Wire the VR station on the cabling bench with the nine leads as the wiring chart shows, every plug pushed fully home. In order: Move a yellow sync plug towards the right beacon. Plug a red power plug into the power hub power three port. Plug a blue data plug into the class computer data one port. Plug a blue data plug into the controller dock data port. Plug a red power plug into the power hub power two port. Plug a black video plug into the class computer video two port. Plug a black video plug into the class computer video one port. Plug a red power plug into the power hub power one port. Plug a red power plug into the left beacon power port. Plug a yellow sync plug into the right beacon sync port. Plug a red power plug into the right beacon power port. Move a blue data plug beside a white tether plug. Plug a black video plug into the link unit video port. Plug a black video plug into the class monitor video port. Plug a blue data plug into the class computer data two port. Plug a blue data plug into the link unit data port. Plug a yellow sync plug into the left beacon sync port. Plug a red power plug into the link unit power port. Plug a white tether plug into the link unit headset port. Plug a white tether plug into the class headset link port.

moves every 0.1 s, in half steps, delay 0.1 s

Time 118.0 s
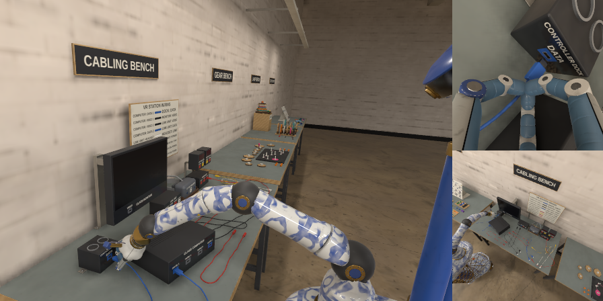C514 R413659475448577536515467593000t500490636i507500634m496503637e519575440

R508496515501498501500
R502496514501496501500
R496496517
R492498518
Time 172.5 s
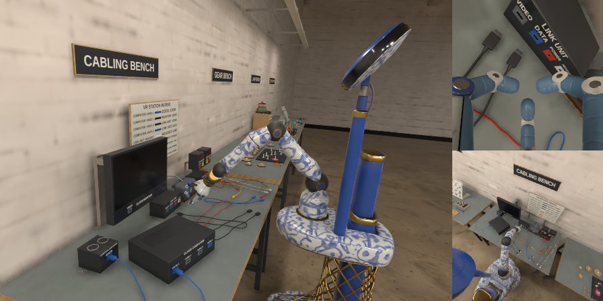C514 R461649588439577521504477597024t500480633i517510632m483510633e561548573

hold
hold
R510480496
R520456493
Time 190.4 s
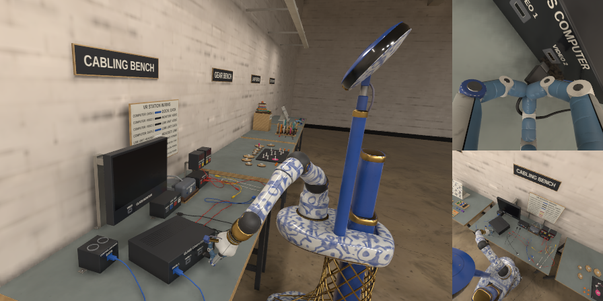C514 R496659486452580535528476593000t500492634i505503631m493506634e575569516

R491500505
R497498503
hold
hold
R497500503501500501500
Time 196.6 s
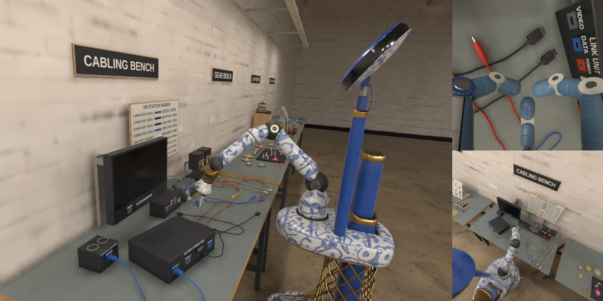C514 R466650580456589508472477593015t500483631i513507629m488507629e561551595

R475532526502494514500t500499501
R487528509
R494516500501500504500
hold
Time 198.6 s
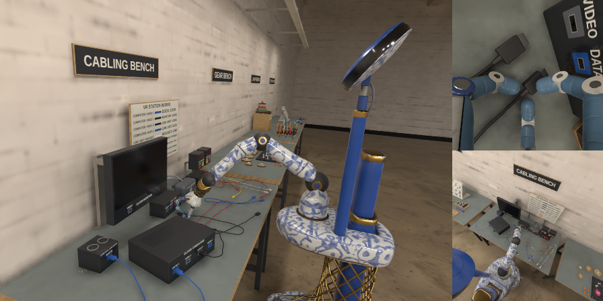C514 R452668586446584508472473592023t500482632i517510632m483511632e549566594

Rm500499501
Rt500501501i498499500m501498500
R500506503t500504501i496498500m503497500
R500502503m503497500
Rt500504500i496498500m503497500
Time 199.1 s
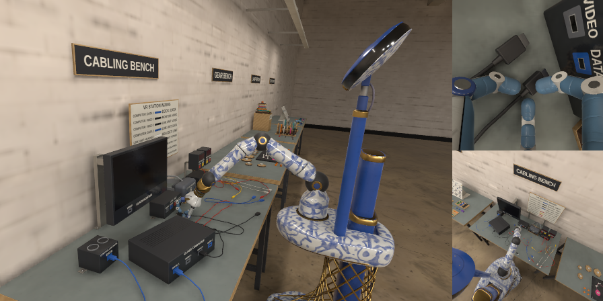C514 R452668586446584508472473592020t500483632i516509632m485510632e549566594

Rt500504500i496497500m504498500
Rt500504500i496497500m504498500
Rt500504500i496497500m504498500
Rt500504500i496498500m504497500
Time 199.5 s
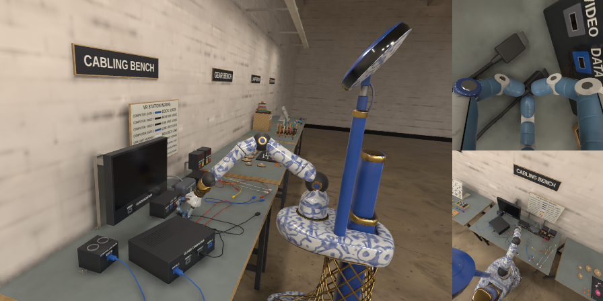C514 R452668587446584508472473592008t500489632i511506632m489507632e549565594

R500498500t500504500i500501500m504497500
R500494500t500500499i499500499m501499499
R500486500t500502497i496498497m504498496
R500478500t500505497i493495496m507496495
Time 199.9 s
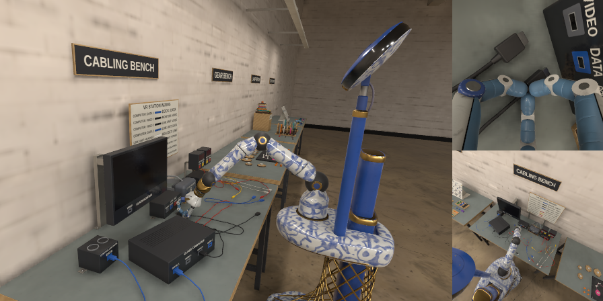C514 R452668587446584509472473592005t500490633i510506632m491506634e549565594

R500472500t500504498i495497498m505497497
R500472503t500504498i497498499m505496497
R500478500
R500488500t500504497i497498498
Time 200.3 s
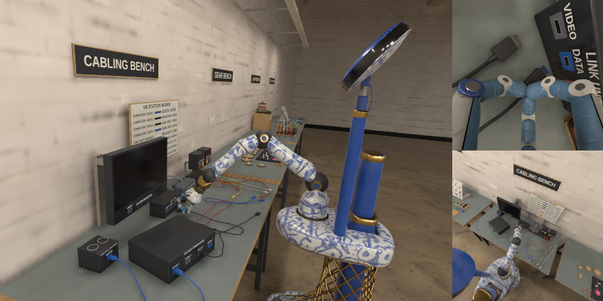C514 R452662587446584509472473592002t500491633i506503631m492506633e551563596

Rt500505497
R500498500m506495495
hold
R500496500t500507495i494497496m508494493
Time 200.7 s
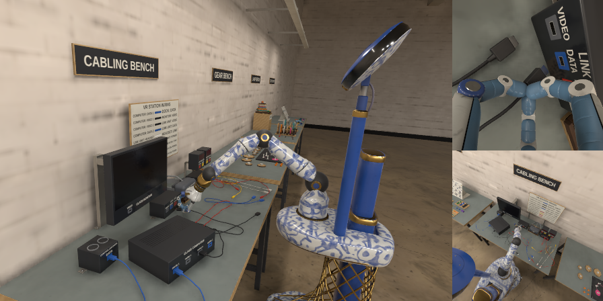C514 R452661587446584509472473592001t500491633i506503631m492506633e552562596

R507476499t500510493i490494492m512491489e510482493
R519452494500502500500m513491489e525464491
R543438483499506501500t500511492i489494491m514491488
R565436477499508501500i489493491m514490488
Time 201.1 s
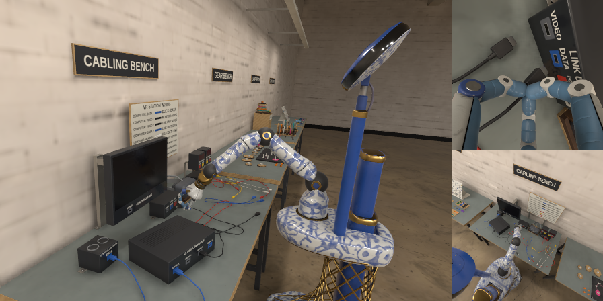C514 R454655586446584509473472592001t500491633i505503630m492506633e554558595

R578436473499508501500t500512491i488493490m515490486
R579440472500508500500m516489486
R581446468500508500500t500513490i487492489m516489485
R583450461500508500500i486492488m517488484
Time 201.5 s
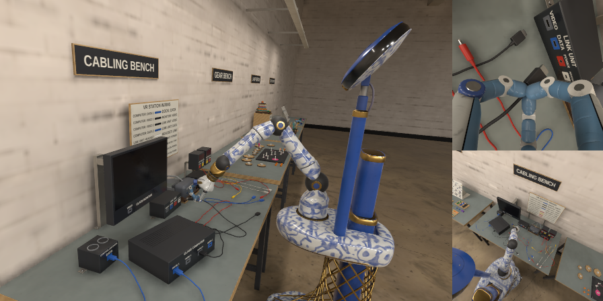C514 R469641581445583511479473594001t500491633i505503630m492506633e569542589

R582456453500508500500
R582464448500508500500t500515489i485491487m518488483
R581470441499508501500t500515488i485491486m519487482
R580476436499510501500t500516488i484490485m519487481
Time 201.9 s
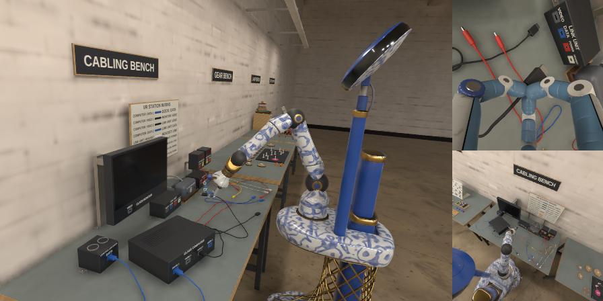C514 R487631571444582514484473595001t500491633i505503631m492506633e586532581

R577482433499510499500t500516487i483490484m520486480
R575488428500508500500
R571492423500508500500t500517486i482489483m521486478
R565496417500508500500
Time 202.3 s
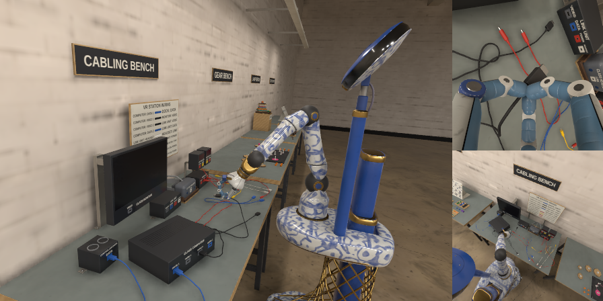C514 R505627557443581517491473596000t500492633i505503631m492507634e599527574

R556502412500508500500t500518485i481489481m522485477
R547508409500508500500m523485476
R536512403499508501500t500519484i480488480m523484475
R525516399499508501500t500519483i480487479m524484474
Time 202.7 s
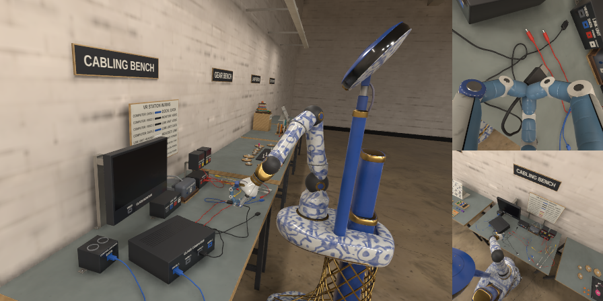C514 R519627536444580521498473596000t500492633i505503631m492507634e598528568

R514520399499508501500t500520483i479487478m524484473
R506524398499508501500
R497528401500508503500t500521481i478487476m525483471e433544434
R490530402500506503500
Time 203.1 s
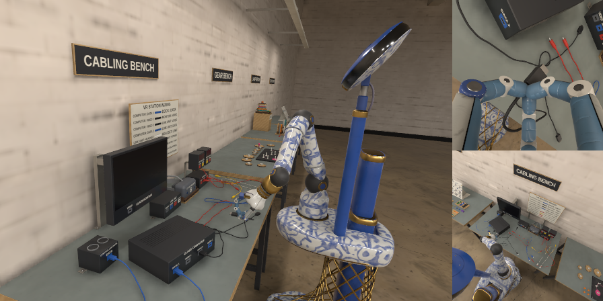C514 R522631516444580524504474596000t500492633i505503631m493507634e586533560

R483532403500506503500t500522480i477486474m526483469
R475534407500508503500
R467538409498506504500t500522479i476485473m527482468
R459540413498506504500
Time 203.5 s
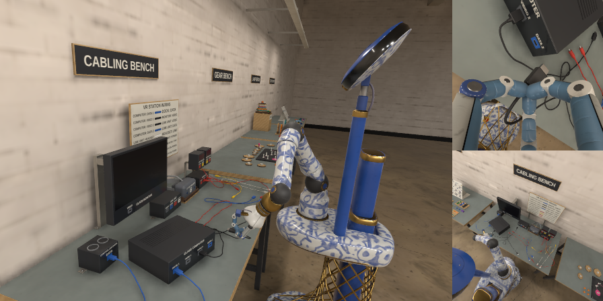C514 R518638495445579529511473596000t500492633i505504631m493507634e573546544

R450542421498506504500t500523478i475485471m527482466
R439544429498506504500
R430546437498506504500
R426548445498506504500
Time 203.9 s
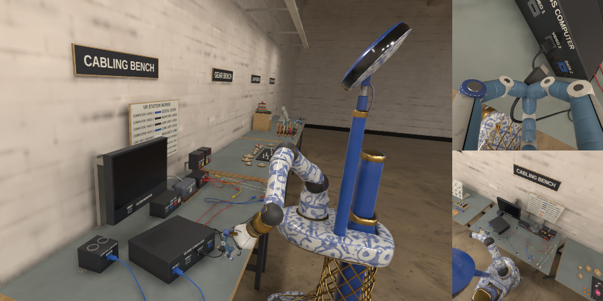C514 R508648477446578532517473595000t500492633i505504631m493507634e565565528

R428542465498504504500
R433534485498502504500
R446522503498500504500
R463512512
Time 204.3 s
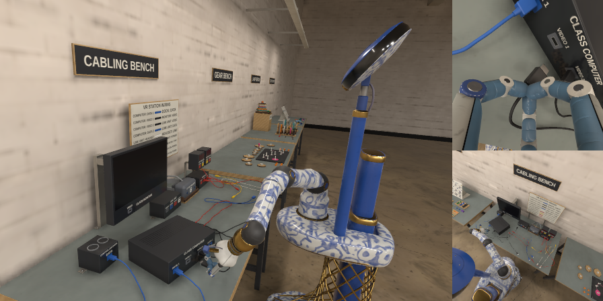C514 R494657469447577535522473594000t500492633i505504631m493507634e562587517

R479502513
R493498507499500501500
R499498501
hold
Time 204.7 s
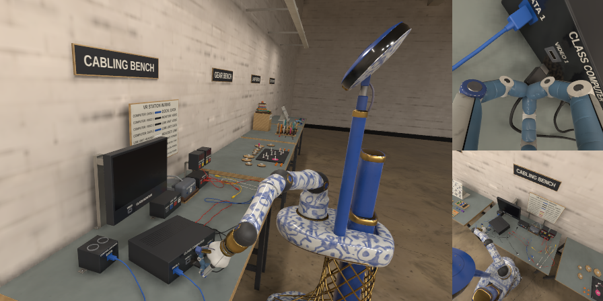C514 R489659471446577534523474594000t500492633i505504631m493507634e561589518

R497500500
R487500501497504497500
R481502503496508493500
R483504508497506494500
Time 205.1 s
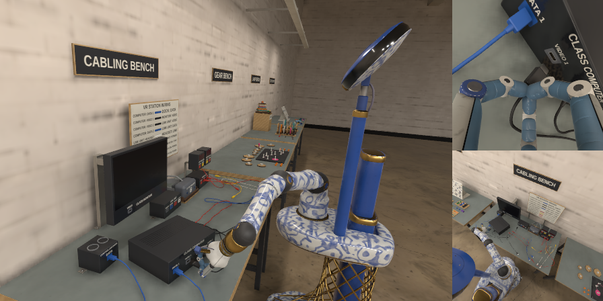C514 R487659471447577534524475594000t500492633i505504631m493507634e560591518

R485502508
R491498505
hold
hold
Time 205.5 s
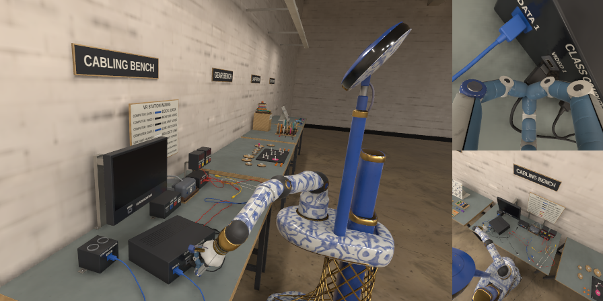C514 R484660472450579535525475593000t500492633i505504631m493507634e560595517

hold
R497500505501500501500
R494500508503500503500
R491500508
R490500507503500500500
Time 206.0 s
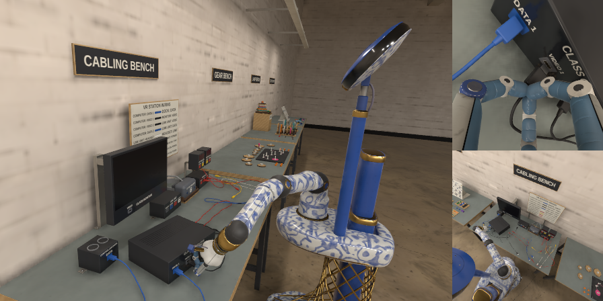C514 R484660473449578536526474593000t500492633i505504631m493507634e560595518

R491500505
R493498507
hold
R494498505
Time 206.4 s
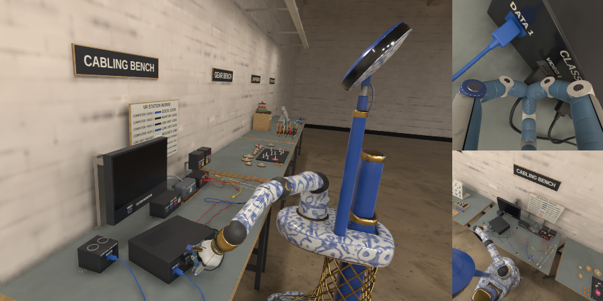C514 R482660474449578537526473593000t500492633i505504631m492507634e560597517

hold
hold
R492498510
R489498512
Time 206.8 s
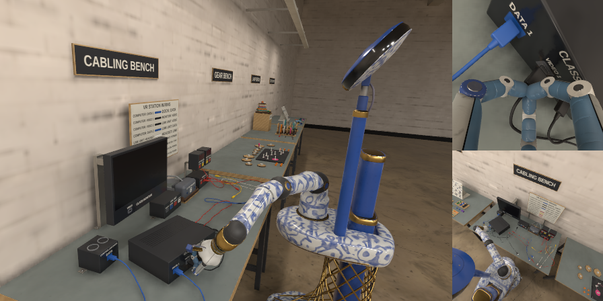C514 R482660474449578536525473593000t500492633i505504631m492507634e559597517

R485500513
R485500513
R485498513
hold
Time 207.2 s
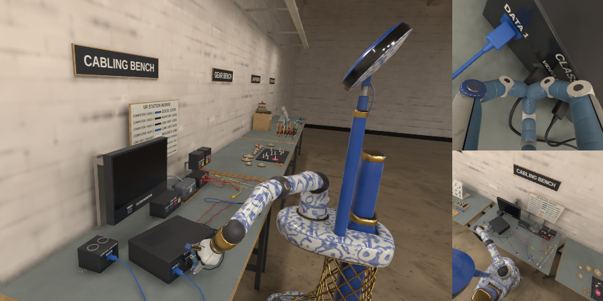C514 R481660475449578536525473593000t500492633i505504631m492507634e559596518

hold
hold
hold
R491500508
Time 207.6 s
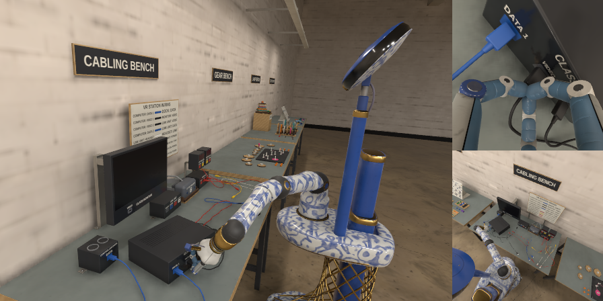C514 R481660475449578536525473593000t500492633i505504631m492507634e559596518

hold
R491498508
R497498503
R501500499
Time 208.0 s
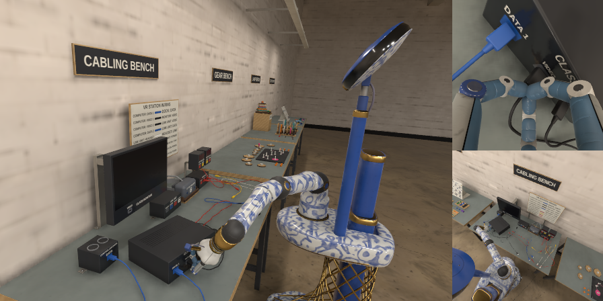C514 R481660475449578536525473593000t500492633i505504631m492507634e559597518

R503500500
R503498500
hold
hold
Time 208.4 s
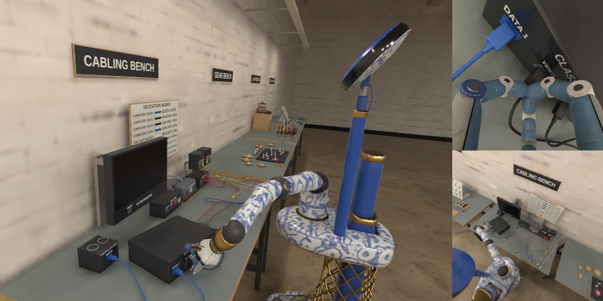C514 R481660475449578537526473593000t500492633i505504631m492507634e559597518

hold
hold
hold
hold
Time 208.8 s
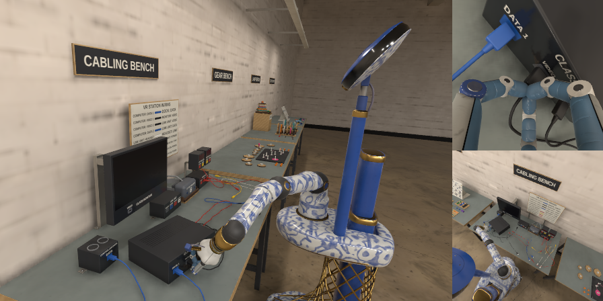C514 R481660475449578537526473593000t500492633i505504631m493507634e559597518

hold
hold
R500498500
R497498503t500518483i480488478m523484473
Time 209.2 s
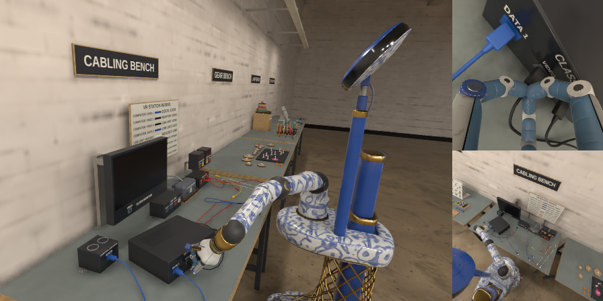C514 R481660475449578537526473593000t500492633i505504631m492507634e559597518

Rt500504494i495496493m508493489
R501496499t500491500i509504501m494501498
R512482492t500488501i513507502m490504499
R522462483t500489501m489504500
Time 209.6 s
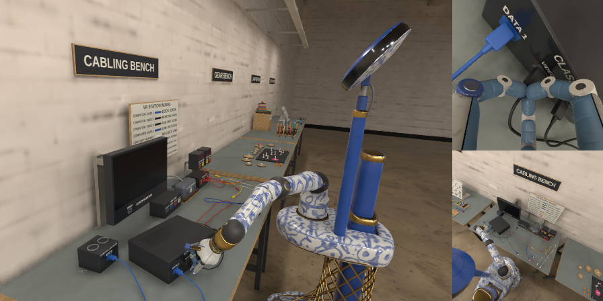C514 R482658474449578537526473593011t500485633i511506631m488507632e559596518

R529446479t500495500m493503501
R531436480t500499499m498501500
R521434487
R507438496m501500500
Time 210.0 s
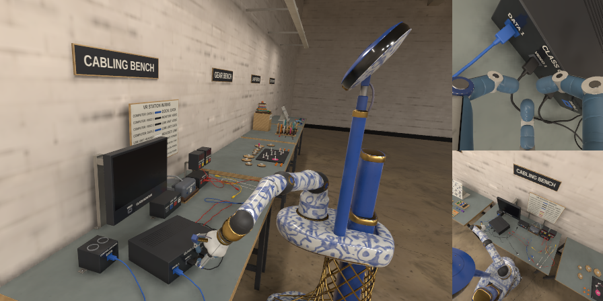C514 R487647470449578536525473593025t500480633i518510633m482510632e562591517

R500452500500502500500
R499466501i499500500
R501484501
R501494501
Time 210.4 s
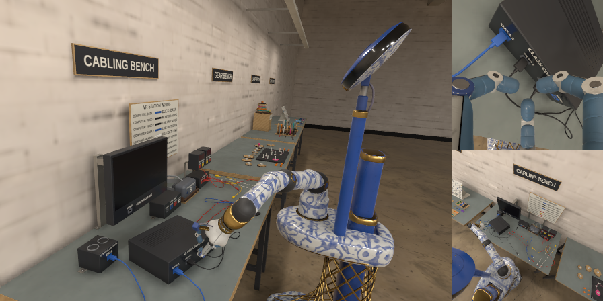C514 R488637470449578536526474593024t500480633i517510633m483510632e564588516

hold
hold
hold
B500493500
B500479500
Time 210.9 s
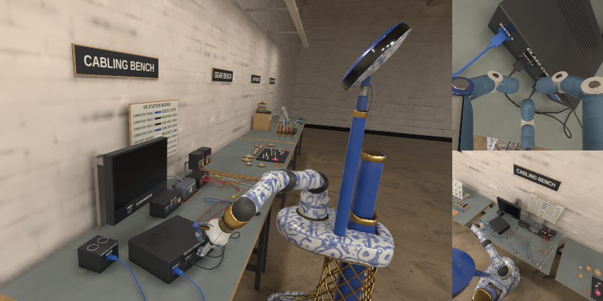C514 R488637470449578537526473593024t500480633i517510633m483510632e564588516

B500465500
B499455499
B499448499
B500446500
